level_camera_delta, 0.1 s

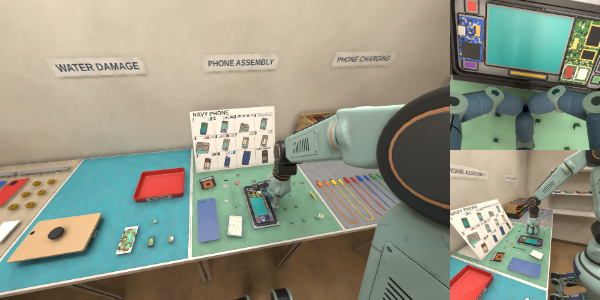R 193 543 340, 0 100 -1, 22 1 98, 8, tips 0 -11 132, 11 6 133, -11 6 132. Base. Camera 576, 0 64 77, 100 0 0

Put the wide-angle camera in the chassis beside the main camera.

R464500531501508500492t500502498i496499498m504498497 B500500500
